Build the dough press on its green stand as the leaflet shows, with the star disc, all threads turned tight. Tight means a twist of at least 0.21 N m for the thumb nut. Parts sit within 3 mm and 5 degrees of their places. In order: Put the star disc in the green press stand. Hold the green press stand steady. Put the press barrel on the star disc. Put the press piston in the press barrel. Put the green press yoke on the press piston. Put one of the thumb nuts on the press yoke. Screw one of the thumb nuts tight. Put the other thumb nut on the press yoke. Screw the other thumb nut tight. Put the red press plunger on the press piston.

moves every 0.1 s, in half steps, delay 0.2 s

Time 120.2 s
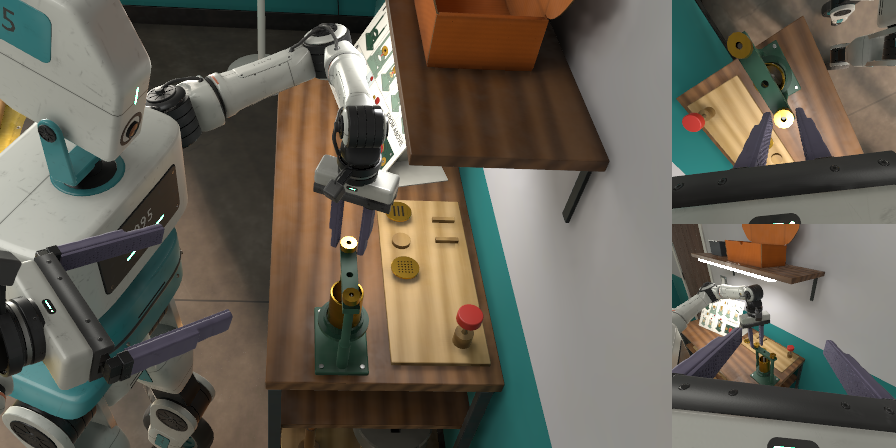C547 R473657375574527562562507422128e415708307 L524736458500600500401500514037e511684530

L500500500500392500500
L500500500500390500500
L500500500500390500500e495486503
L500500500500392500500
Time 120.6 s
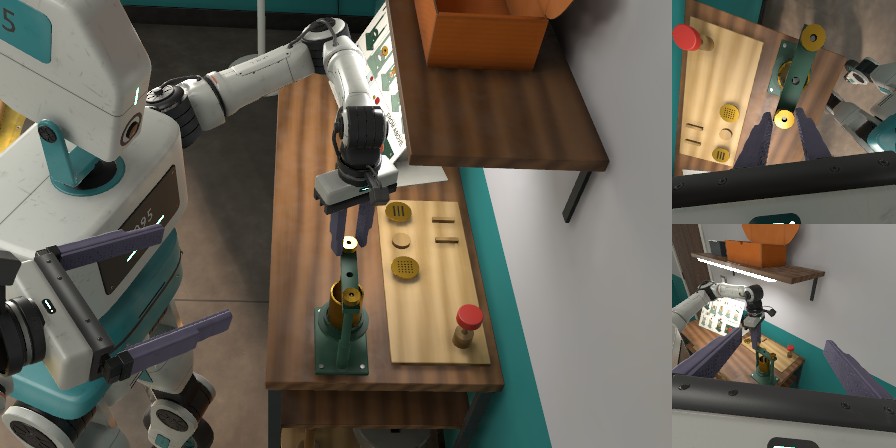C547 R473656375574527562562507422128e415708307 L524736458500600500417500444037e511683530

L500498500500392500500
L500500500500392500500
L500500500500392500500
L500500500500392500500e495486503
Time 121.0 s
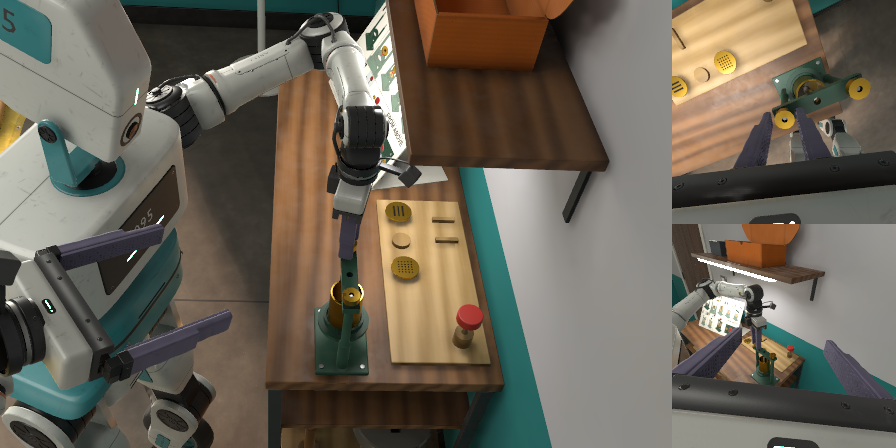C547 R473656375574527562562507422128e415708307 L524736458500600500486500401037e510680531

L500500500500392500500
L500500500500392500500
L500500500500398500500
L500500500500438500500
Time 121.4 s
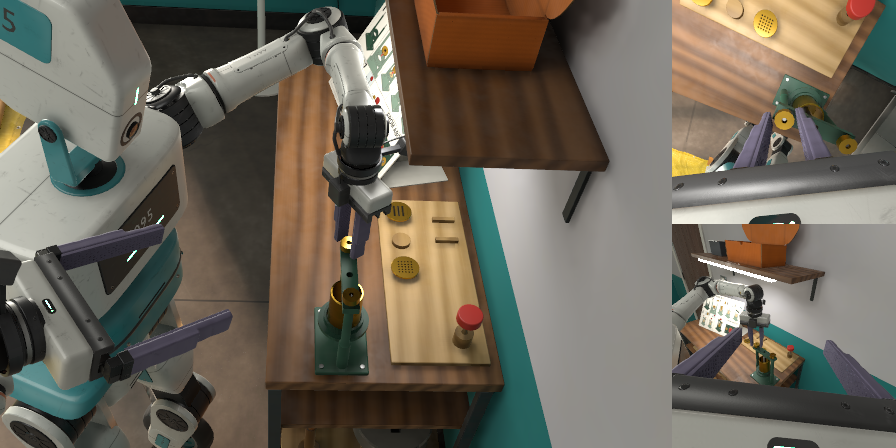C547 R473656375574527562562507422128e415708307 L524736457500600500572500430037e509677531

L500500500500480500500e497492499
hold
L500500500500500500463
L500500500
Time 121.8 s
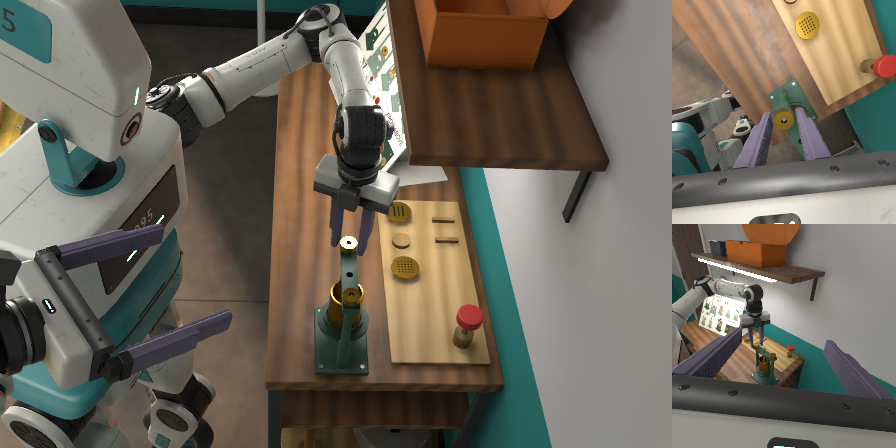C547 R473656375574527562562507422128e415708307 L524736457500600500593500463037e509676531

hold
hold
hold
hold
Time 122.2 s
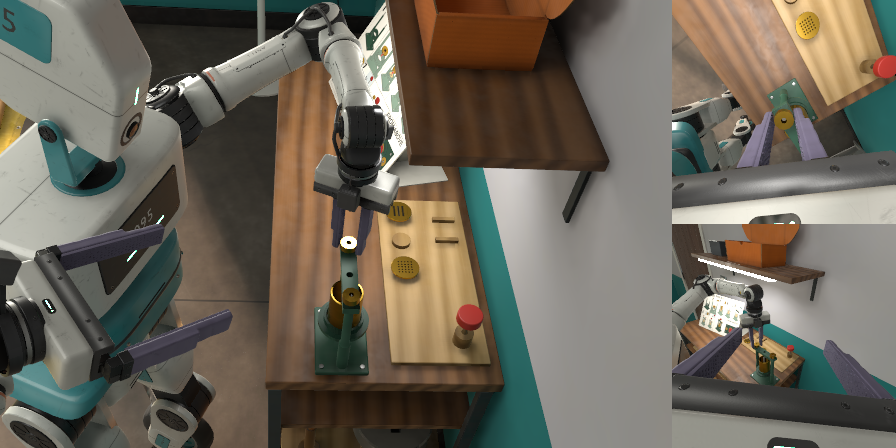C547 R473656375574527562562507422128e415708307 L524736457500600500593500463027e509676531

L500500500500508500500
L500500500500546500500
L500500500500588500500
L500500500500606500500
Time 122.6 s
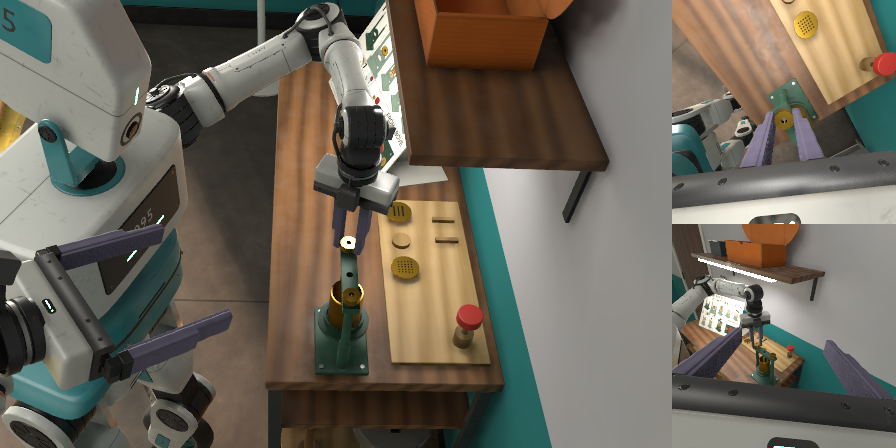C547 R473656375574527562562507422128e415708307 L524736457500600500590500456027e509676531

L500500500500608500500e503508501
L500500500500608500500
L498500501500608500500
L498500501500608500500
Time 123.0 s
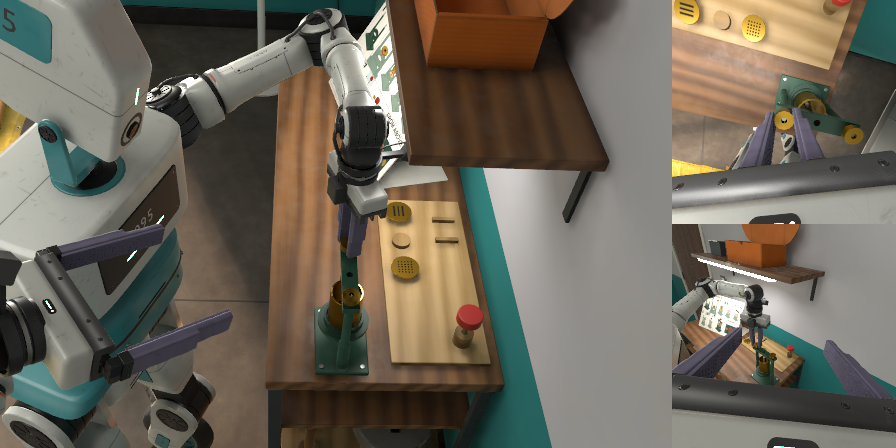C547 R473656375574527562562507422128e415708307 L524736457500600500521500402027e510679531

L498500501500608500500e503510501
L499500503500608500500
L499500503500610500500
L499500503500610500500e501506502
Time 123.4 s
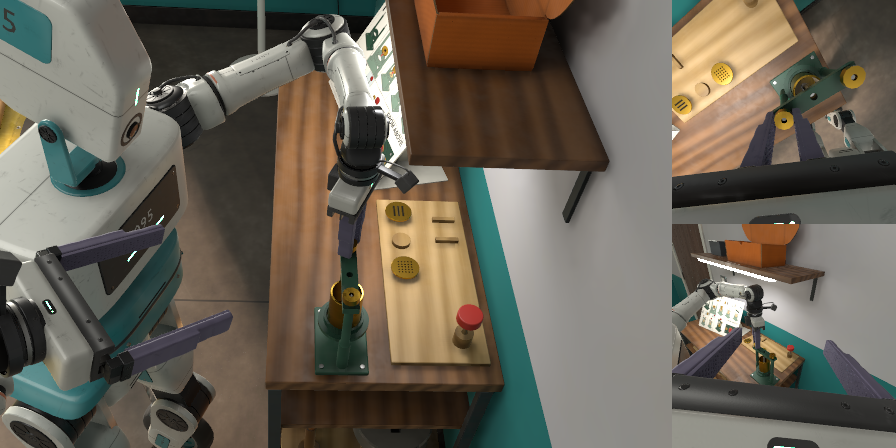C547 R473657375574527562562507422128e415708307 L524737457500600500442500419027e511682530

L499500503500608500500
L499500503500608500500
L500500504500608500500
L500500504500608500500
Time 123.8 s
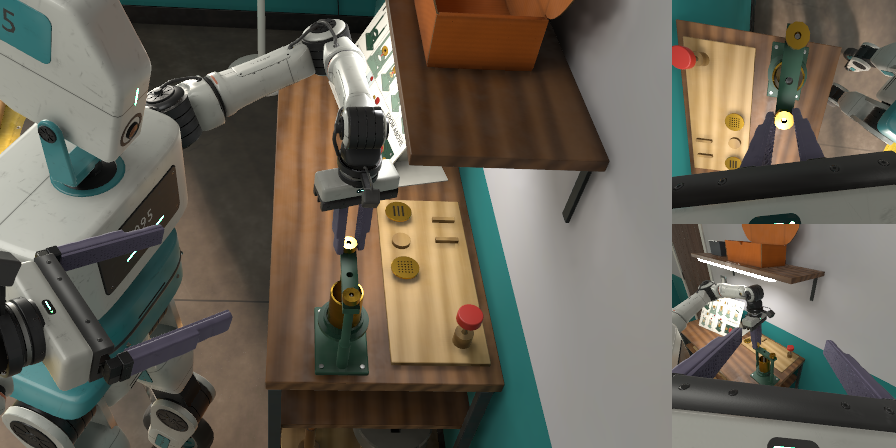C547 R473657375574527562562507422128e415708307 L524737457500600500402500479027e511683530

L502500504500608500500e501506502
L502500504500608500500
L502500504500608500500
L502500504500610500500
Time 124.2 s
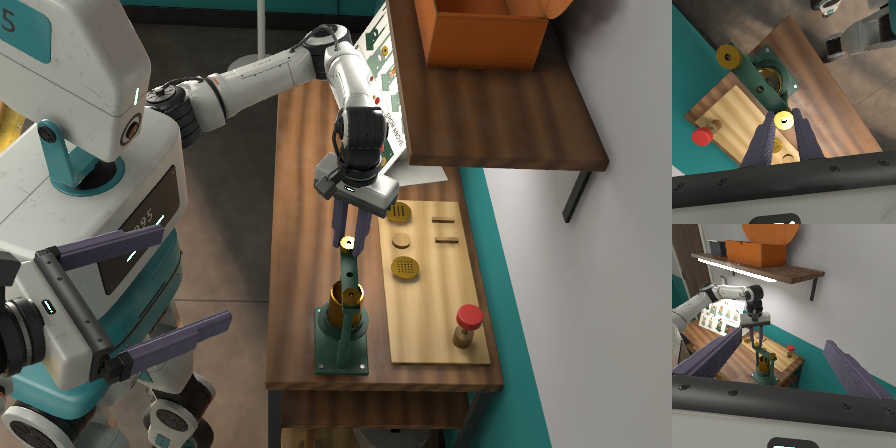C547 R473656375574527562562507422128e415708307 L523737457500600500425500566027e512686530

L502500504499610498500e500506500
L504500503499608498500
L504500503499608498500
L503500501499608498500
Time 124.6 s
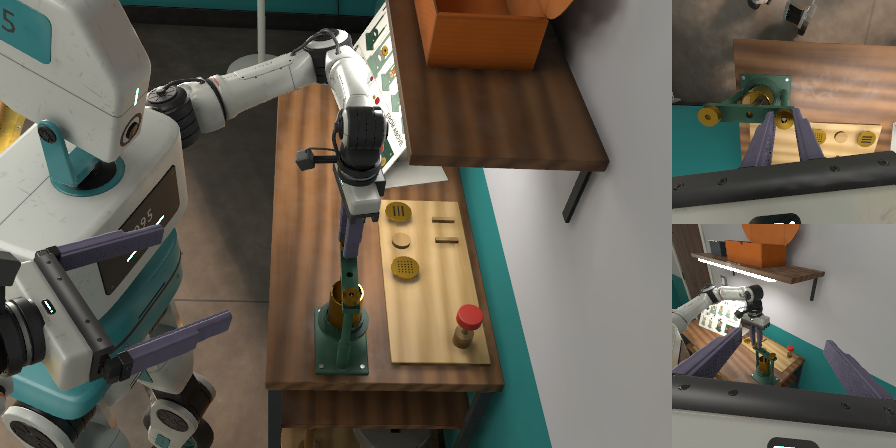C547 R473657375574527562562507422128e415708307 L523737457500600500489500599027e513688529

L503500501500608500500e502504499
L503500501500608500500
L503500501499600498500
L503500501499562498500
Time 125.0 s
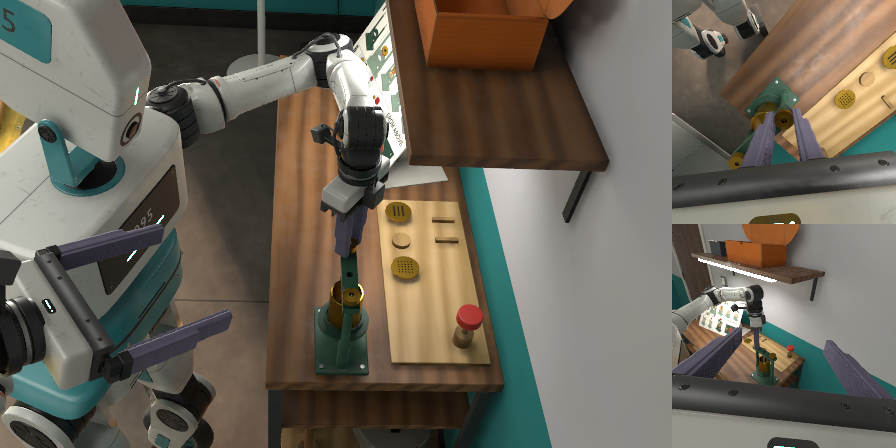C547 R473656375574527562562507422128e415708307 L523737457499600500566500575027e513690529

hold
L503500501500504500500
hold
hold
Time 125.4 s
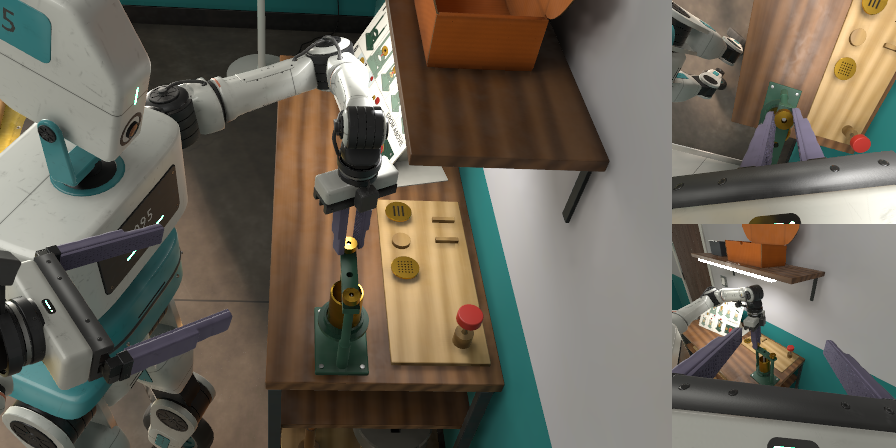C547 R473656375574527562562507422128e415708307 L523737457500600500590500544027e514691529

L502500499500498500510
hold
hold
hold
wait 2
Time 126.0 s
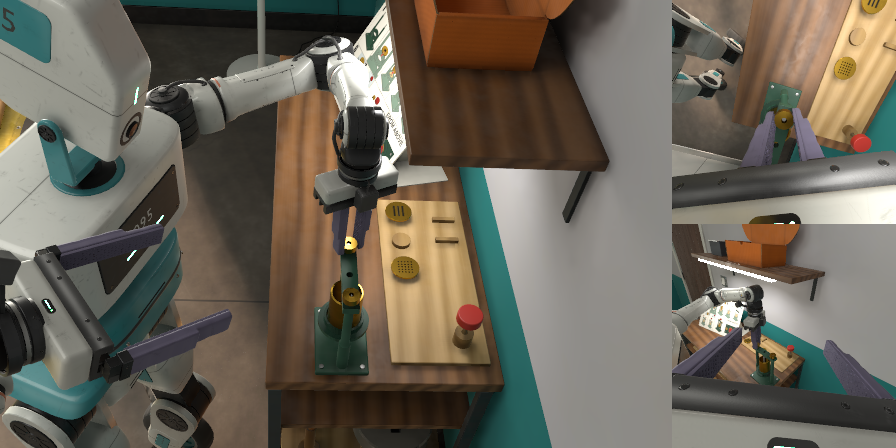C547 R473656375574527562562507422128e415708307 L524737457500600500590500544037e514691529

L498500501500492500500
L498500501500454500500
L500500500500412500500e496486505
L500500500500394500500
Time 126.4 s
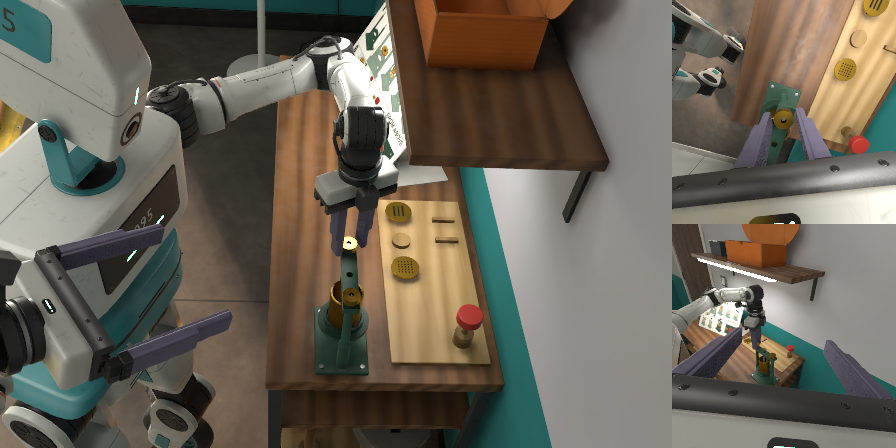C547 R473656375574527562562507422128e415708307 L524737457500600500586500551037e514691529

L500500500500392500500
L500500500500392500500
L500500500500390500500
L500500500500390500500
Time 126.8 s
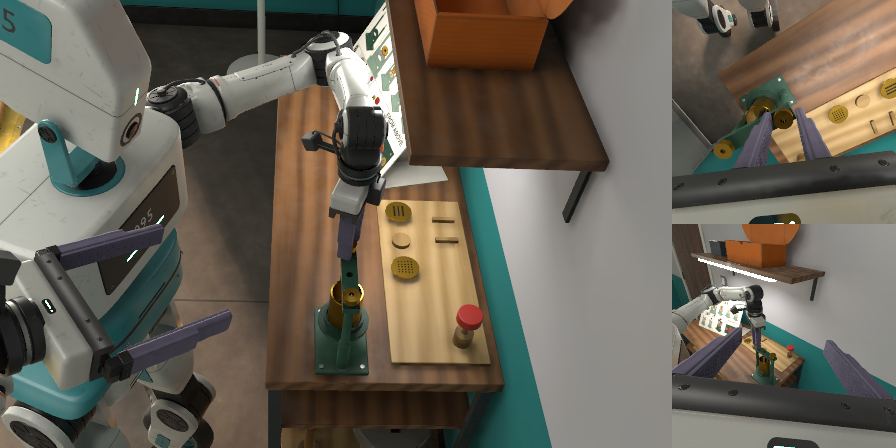C547 R473656375574527562562507422128e415708307 L524737457500600500513500599037e513689529

L500500500500392500500e496486505
L500500500498392501500
L500500500498392501500
L500500500500392500500
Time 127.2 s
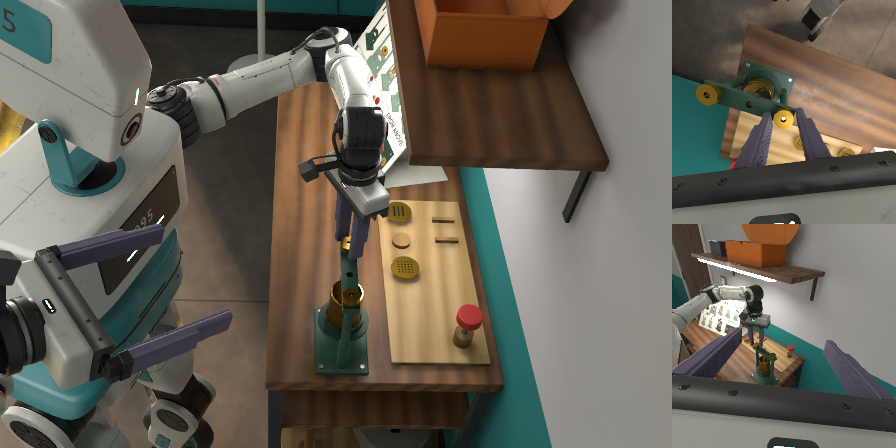C547 R473656375574527562562507422128e415708307 L524737457500600500435500576037e512686530

L500500500500392500500e496488502
L500500500500392500500
L500500500500392500500
L500500500500392500500
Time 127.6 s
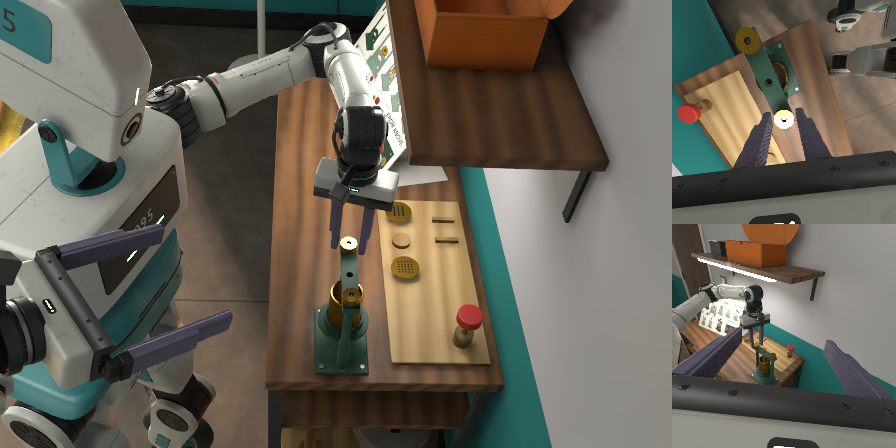C547 R473656375574527562562507422128e415708307 L524737458500600500400500503037e512684530

L500500500500390500500e495484503
L500500500500390500500
L500500500500392500500
L500500500500392500500
